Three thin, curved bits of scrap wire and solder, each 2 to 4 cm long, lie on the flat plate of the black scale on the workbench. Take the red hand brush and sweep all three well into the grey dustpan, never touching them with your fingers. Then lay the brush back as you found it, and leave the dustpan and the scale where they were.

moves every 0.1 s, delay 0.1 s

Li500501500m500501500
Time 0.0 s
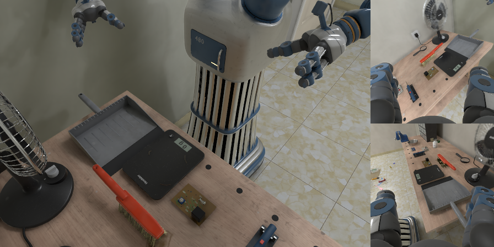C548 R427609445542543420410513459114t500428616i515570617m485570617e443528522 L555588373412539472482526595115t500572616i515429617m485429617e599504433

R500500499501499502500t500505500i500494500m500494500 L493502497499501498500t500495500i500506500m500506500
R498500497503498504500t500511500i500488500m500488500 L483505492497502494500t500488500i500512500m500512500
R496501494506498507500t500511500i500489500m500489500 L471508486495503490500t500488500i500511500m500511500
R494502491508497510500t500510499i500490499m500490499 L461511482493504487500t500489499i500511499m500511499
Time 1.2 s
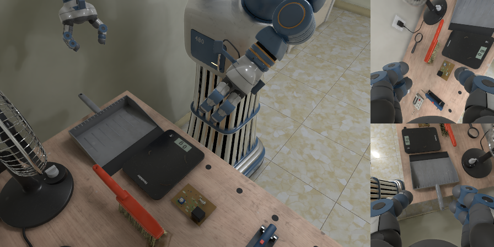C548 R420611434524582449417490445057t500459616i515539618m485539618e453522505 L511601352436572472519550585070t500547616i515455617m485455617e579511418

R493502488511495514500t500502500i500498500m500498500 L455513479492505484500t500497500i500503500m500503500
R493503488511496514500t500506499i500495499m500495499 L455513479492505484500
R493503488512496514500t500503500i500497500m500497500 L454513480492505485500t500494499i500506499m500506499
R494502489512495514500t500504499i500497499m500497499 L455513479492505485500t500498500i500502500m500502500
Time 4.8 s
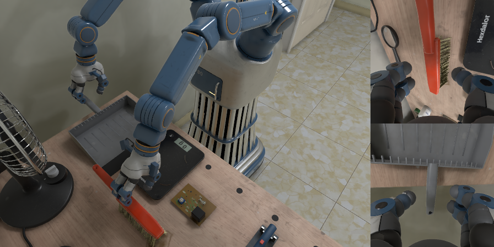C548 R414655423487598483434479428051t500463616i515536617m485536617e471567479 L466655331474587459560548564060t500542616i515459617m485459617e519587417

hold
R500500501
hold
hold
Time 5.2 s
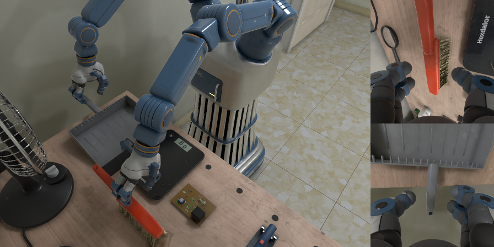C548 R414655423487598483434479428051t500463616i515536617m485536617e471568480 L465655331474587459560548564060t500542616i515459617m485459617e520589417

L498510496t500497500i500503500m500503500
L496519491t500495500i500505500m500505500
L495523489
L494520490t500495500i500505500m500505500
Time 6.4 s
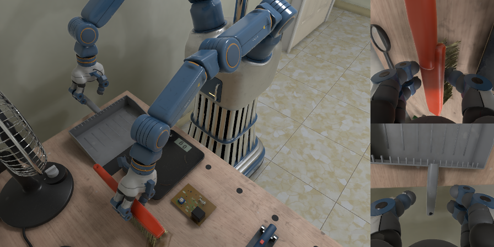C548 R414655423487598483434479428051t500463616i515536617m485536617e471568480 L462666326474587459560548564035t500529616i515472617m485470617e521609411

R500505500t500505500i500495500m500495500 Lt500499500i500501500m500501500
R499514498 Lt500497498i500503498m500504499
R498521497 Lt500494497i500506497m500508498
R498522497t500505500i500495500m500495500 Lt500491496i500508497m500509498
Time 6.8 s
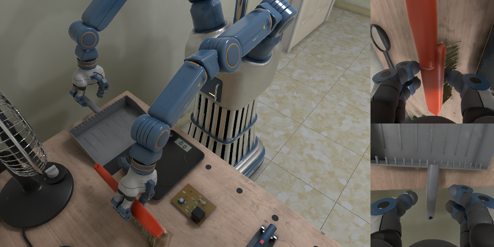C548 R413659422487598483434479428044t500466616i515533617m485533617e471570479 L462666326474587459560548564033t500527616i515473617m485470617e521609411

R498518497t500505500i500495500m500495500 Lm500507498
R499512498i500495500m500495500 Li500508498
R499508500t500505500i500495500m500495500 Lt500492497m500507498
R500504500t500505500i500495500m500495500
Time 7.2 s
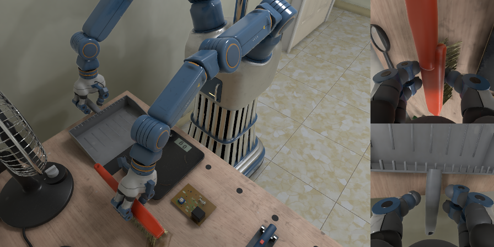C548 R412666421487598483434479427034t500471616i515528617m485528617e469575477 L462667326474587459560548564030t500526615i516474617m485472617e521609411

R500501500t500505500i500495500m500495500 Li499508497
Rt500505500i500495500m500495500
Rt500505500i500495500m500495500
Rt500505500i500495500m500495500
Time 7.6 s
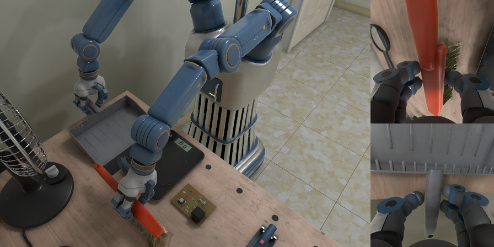C548 R412667421487598483434479428024t500476616i515523617m485523617e468576476 L462667326474587459560548564030t500526615i515474617m485472617e521609411

Rt500505500i500495500m500495500
Rt500499500i500499500m500495500
Rt500504498i500496498m500497498
Rt500511494i500491495m500492495
R500500501t500517490i500486493m500488493 L501497501
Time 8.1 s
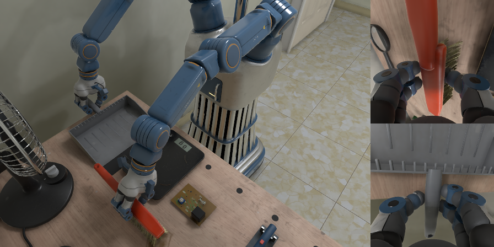C548 R412667421487598483434479428019t500478616i515520618m485519618e468576476 L462667326474587459560548564030t500526615i515474617m485472617e521609411

R498500504t500518489i500486492m500487492 L505488504
R496499508i500485492 L509477507500501500500
R493499512499499500500t500516490 L516472514500507500500
R492500513499498499500m500487493 L523474519500514500500
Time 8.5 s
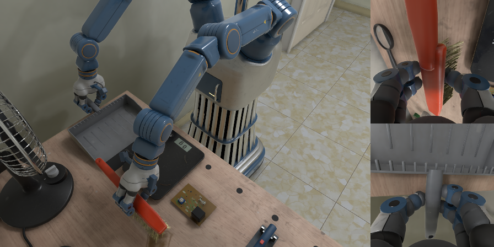C548 R411667423488598483435479427016t500480615i515520617m485519617e467576477 L465661327473587459561548563030t500526615i515474617m485472617e520599413

R496502509497499497500 L526484522500522500500
R500503504495500495500 L526495522501528499500
R501505501494500494500 L526501521501530499500
R501505499494500494500 L525501520500530499500e536484488
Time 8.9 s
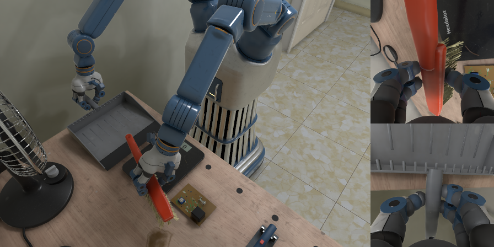C548 R409668426493597478434479428016t500480615i515520617m485519617e463575481 L476655337461587471579548538030t500526615i515474617m485472617e532577413

R502505499494500494500 L525500521500530499500e533489489
R503504498495500494500 L526500521501531499500e531494489
R505503496497500496500 L526501520501531500500
R508503494498500498500 L526502519501530500500
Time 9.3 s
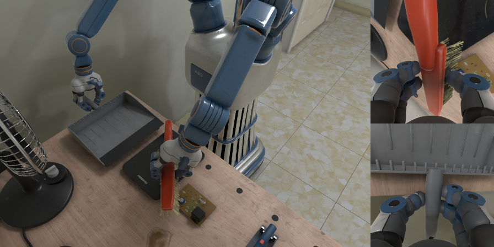C548 R410670425501596471432479429016t500480615i515520617m485519617e458576485 L487655346453588491588547498030t500526615i515474617m485472617e547571409

R510502492 L526501519501529499500
R510501491 L524501519500528499500
R509502492 L519500515500523499500
R507502494 L513500510501516500500
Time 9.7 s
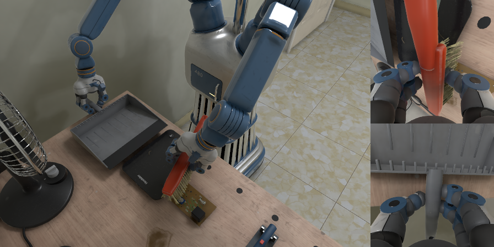C548 R413670422502595469432479430016t500480615i515520617m485519617e459577484 L497656354454588512580547462030t500526615i515474617m485472617e557570406

L507500505501508500500
R502501499
hold
hold
L500506501
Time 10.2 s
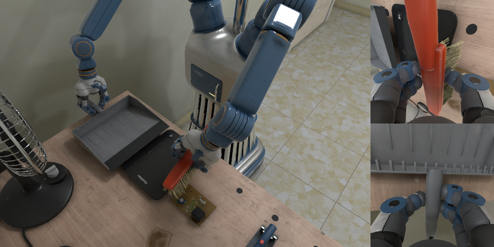C548 R414670421502595469432479430016t500480615i515520617m485519617e460576483 L499656356455588517575547454030t500526615i515474617m485472617e559571405

L500512501
L499514501500499501500
L499512501
L500507501501500501500
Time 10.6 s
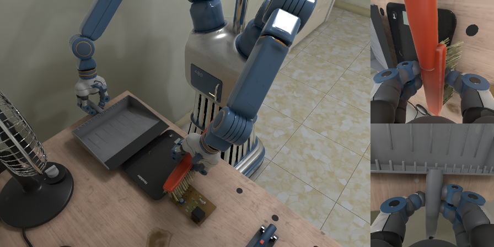C548 R414670421502595469432479430016t500480615i515520617m485519617e460576483 L499661356455588517575547454030t500526615i515474617m485472617e558573404

hold
L500501501500500500500
hold
hold
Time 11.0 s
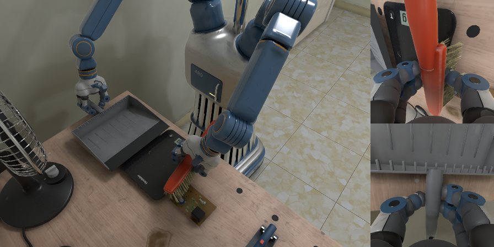C548 R414670421502595469432479430016t500480615i515520617m485519617e460576483 L499662356454587517575548455029t500525615i515474617m485472617e558574403

R502499499502500502500
R503496499505500505500 Lm501507497
R503491499509500507500
R503486498510500507500
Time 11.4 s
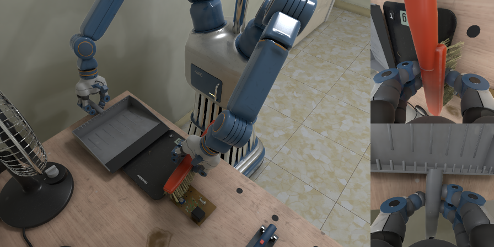C548 R415669420499596473433479429016t500480615i515520617m485519617e462576482 L499662356454587517575548455029t500525615i515474617m485472617e558574403

R503483497509499506500
R502484498508499504500
R501490499
hold
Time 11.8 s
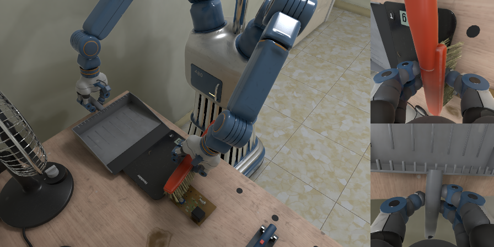C548 R416663419490599486435483426016t500480615i515519617m485519617e470574476 L499662356454587517575548455029t500525615i515475617m485473616e558574403

hold
hold
L498500502501502501500
L496499505502505502500
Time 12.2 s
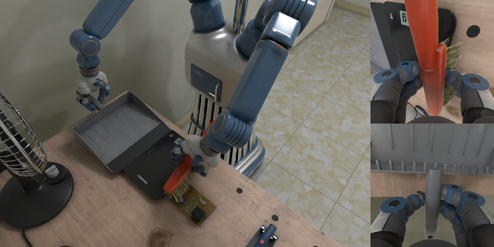C548 R416662419490599487435484426016t500480615i515519617m485519617e470574476 L499662356454587517575548455029t500525615i515475617m485473616e558574403

L492499509501510502500
L489500513500513501500
L483500518500511500500
L478499522500506500500
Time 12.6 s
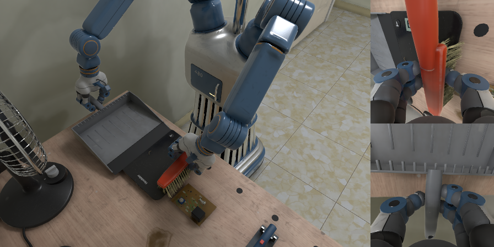C548 R416662419490599487435484426016t500480615i515519617m485519617e470574476 L496662360455586524567550446029t500525615i515475617m485473616e557576402

L475500524
L475499524
L476499524e485493508
L476500524
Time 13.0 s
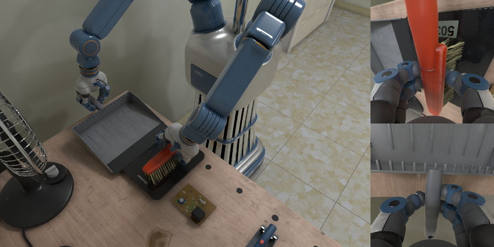C548 R416662419490599487435484426016t500480615i515519617m485519617e470574476 L485662370457586527564550442029t500525615i515475617m485473616e552575405

L476500524
L476499524
L477497522
L479496520
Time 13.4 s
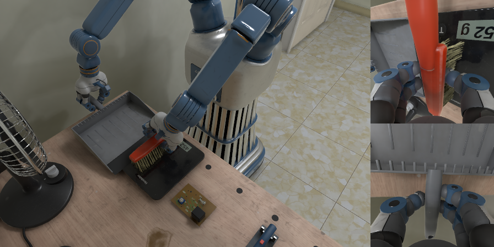C548 R416662419490599487435484426016t500480615i515519617m485519617e470574476 L474662380457586527564550442029t500525615i515475617m485473616e546572408

L481495518
R501498501 L482495518
L479496521
L476498524
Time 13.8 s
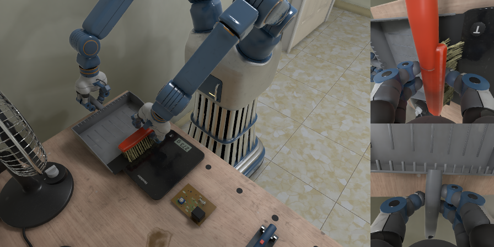C548 R416662420490599487435484426016t500480615i515519617m485519617e470574476 L465661388457586527565550442029t500525615i515475617m485473616e541571412

L475501525
L477500521
L483499516
L490497511
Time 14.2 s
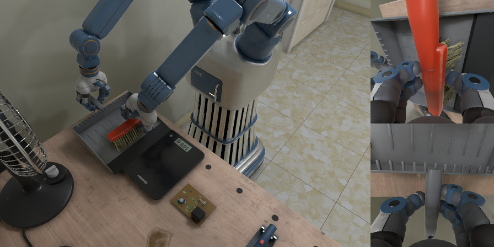C548 R416662419490599487435484425016t500480615i515519617m485519617e470574476 L454661398457586527565550442029t500525615i515475617m485473616e534571415

L500487502
L507476494500500501500
L510472491e510485505
L510475493
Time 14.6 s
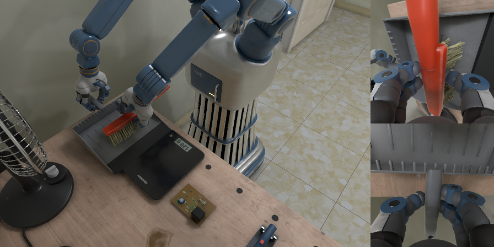C548 R416662419490599487435484425016t500480615i515519617m485519617e470574476 L453656399456586527564550442029t500525615i515475617m485473616e534568417

L505485497
L502495499
hold
hold
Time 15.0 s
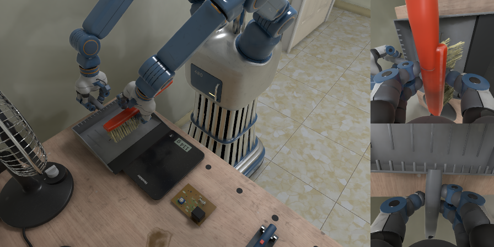C548 R416662419490599487435484425016t500480615i515519617m485519617e470574476 L456649397456586527564551442029t500525615i515475617m485473616e537565419

hold
hold
hold
hold
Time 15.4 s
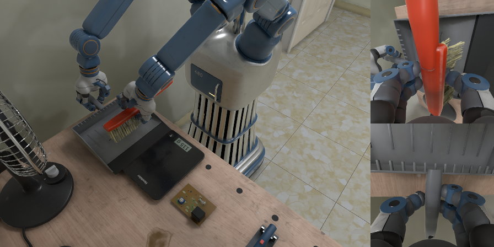C548 R416662419490599487435484425016t500480615i515519617m485519617e470574476 L456649397456586527564551442029t500525615i515475617m485473616e537565418

L501498501
hold
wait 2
R500502501499500499500 L502500489499493500500
R499504502498501498500 L503501477499486500500
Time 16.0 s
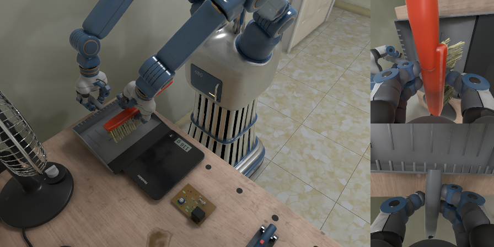C548 R416662419490599487435484425016t500480615i516519617m485519617e470574476 L456649397456586527564551442029t500525615i515475617m485473616e537565419

R498506503496501498500 L505501466500478501500
R497508503495500497500 L506502458500473501500
R497510504494500497500 L506502455500471501500
R496510504493500497500 L505503455500470501500
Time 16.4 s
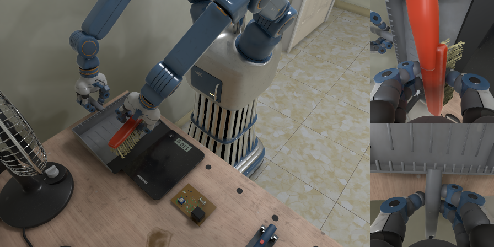C548 R415665420493598482434482427016t500480615i516519617m485519617e467575478 L458650383450586512578551464029t500525615i515475617m485473616e538565418

R494508507494500497500 L506502455500470501500
R493505509496500498500 L506502455500470501500
R492501509 L506502454500470501500
R491500509501500501500 L506502454499470500500
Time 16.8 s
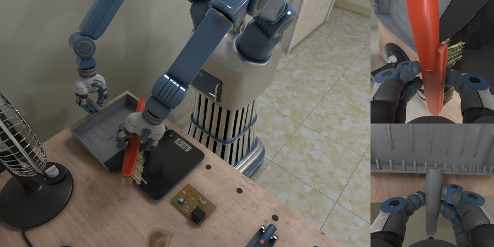C548 R412669423497597474433479428016t500480615i515520617m485519617e461575482 L460652363448585489585552503029t500525615i515475617m485473616e535568417

R493499506503500504500 L505503454499470500500
R496498503504500505500 L505503454500470501500
R498498501505500505500 L506503454500471501500m499507498
R499498500504500505500 L504504456499472501500
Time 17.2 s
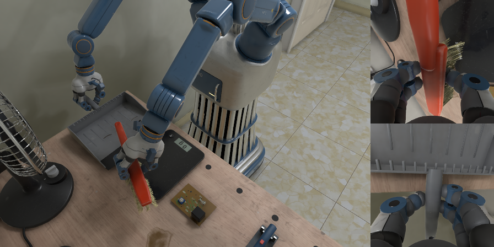C548 R409668425493597478434479428016t500480615i515520617m485519617e462575482 L463654342458585467575552541029t500525615i515475617m485473616e526576418

R501499497503501503500 L500511466499479500500
R503499495502501502500 L498519476500487500500
R505499493 L497521486500494500500
R506499493 L498519494499498500500
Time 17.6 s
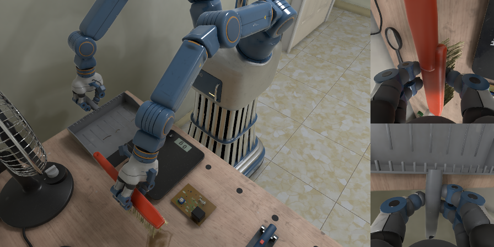C548 R410668424488598483435480427016t500480615i515519617m485519617e466575479 L463659327470585456558553562028t500525615i515475617m484473616e520595415

R506499494500501501500 L498514499
R504499495 L500510500
R503499497 L501506500
hold
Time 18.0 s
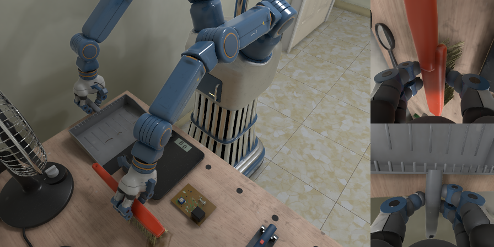C548 R412668421487598484434479427016t500480615i516519617m485519617e468576477 L462666325471584455557553563028t500525615i515475617m484473616e519603413

R500499500
hold
hold
Rt500512493i499489494m499490495 Lt500495498i500506498m501505498
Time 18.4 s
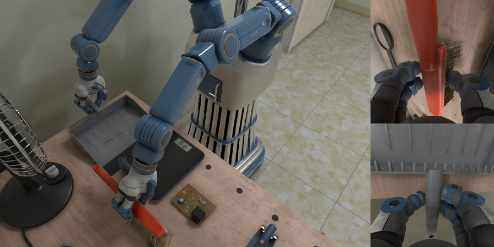C548 R412668421487598484434479428016t500480615i516519617m485519617e468576477 L462667325471584455557553563028t500525615i515475617m484473616e519603413

Rt500504498i500496498m500496498 Lt500498499i500502499m500502499
Rt500499500i500501500m500501500 Lt500501500i500499500m500499500
Rt500499500i500501500m500501500 Lt500501500
Rt500498500i500502500m500502500 L500500500t500502500i500498500m500498500
Rt500498500i500502500m500502500 Lt500502500i500498500m500497500
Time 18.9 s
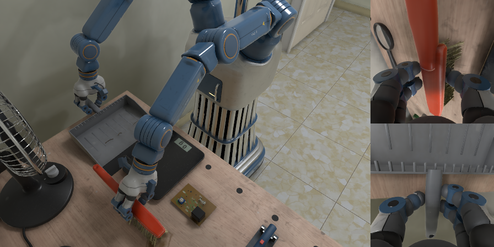C548 R412667421487598483434479428020t500478616i516521618m485521617e468576477 L462667325471584455557553563031t500527615i515474617m484472617e519603413

Rt500496500i500504500m500504500 Lt500505500i500495500m500495500
Rt500495500i500504500m500504500 Lt500507500i500495500
Lm500498500
Lt500503500
